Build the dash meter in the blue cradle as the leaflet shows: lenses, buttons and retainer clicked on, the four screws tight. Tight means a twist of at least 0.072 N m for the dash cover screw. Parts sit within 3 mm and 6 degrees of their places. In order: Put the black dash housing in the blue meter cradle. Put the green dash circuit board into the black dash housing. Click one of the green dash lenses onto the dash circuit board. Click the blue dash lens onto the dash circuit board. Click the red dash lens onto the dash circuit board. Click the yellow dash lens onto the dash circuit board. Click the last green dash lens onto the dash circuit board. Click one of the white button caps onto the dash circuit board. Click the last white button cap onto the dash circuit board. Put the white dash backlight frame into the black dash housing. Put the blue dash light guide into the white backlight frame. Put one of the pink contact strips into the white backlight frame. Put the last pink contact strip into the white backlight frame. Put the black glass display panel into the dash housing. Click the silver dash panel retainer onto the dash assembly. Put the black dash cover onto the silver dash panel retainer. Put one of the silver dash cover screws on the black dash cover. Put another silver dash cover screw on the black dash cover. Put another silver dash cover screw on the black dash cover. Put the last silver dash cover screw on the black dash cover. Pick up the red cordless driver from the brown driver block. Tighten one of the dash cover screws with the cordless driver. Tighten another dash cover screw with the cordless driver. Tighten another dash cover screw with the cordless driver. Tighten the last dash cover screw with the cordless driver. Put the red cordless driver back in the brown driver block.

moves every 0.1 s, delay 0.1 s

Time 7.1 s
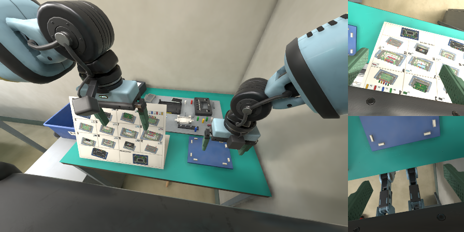C546 R539593300500600500599500486110e578481266 L464565305500600500401500514110e389523300

hold
R499500501
R497498507502501501500
R493494516504503502500
R488488526506506504500
R484483536508508506500e496499500
R480477545511509508500e494498500
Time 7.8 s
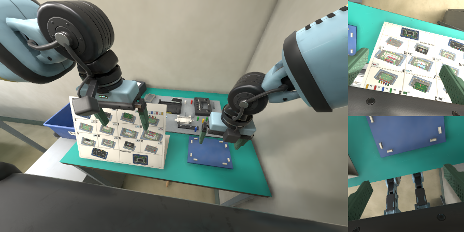C546 R535590308496600507598505480110e577481266 L464565305500600500401500514110e389523300

R477470552513511510500e493498500
R474462557515512512500e493498500
R472455561516513514500e492499501
R472446562516513515500e492498499
R473438561517512517500e491499500
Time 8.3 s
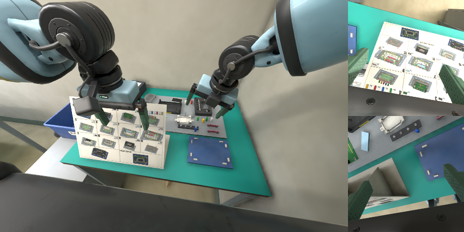C546 R522570339480592534587533464110e573480267 L464566305499600500401500514110e389523300

R474431558518512518500e491498499
R476424553518512519500e491498499
R478422547517510520500e491498499
R482423541516509520500
R485425533515508518500
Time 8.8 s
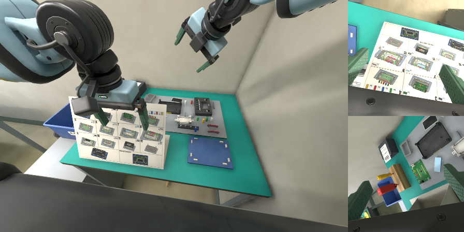C546 R508531367462566565561570464110e568480267 L464565304499600500401499514110e389523299

R489432525513506517500
R492438519511505516500
R495447514509504513500
R496458509508503510500
R497471506506502507500e495498497
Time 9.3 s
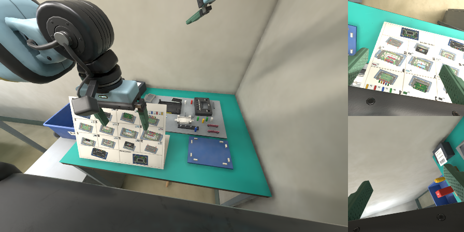C546 R503498379455539580535590475110e566480267 L464565304499600500401500514110e389523299

R499483503503501504500e496498498
hold
hold
hold
hold
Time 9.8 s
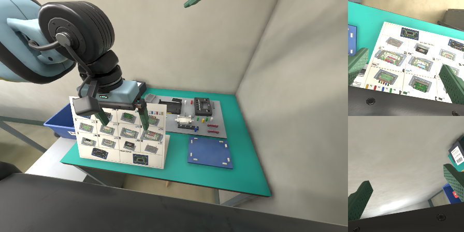C546 R503492380454534582530593478110e565479267 L464566305500600500401500514110e389523300

hold
B502502494
B505505482
B510509469
R499501503500500500500 B514512457
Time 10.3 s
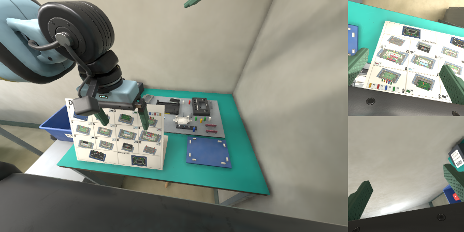C545 R503492380454534582530593479110e565479268 L464565305499600500401499514110e388523300

R499501503 B517515447
B519517438
B522519432
B524520427
B524520425
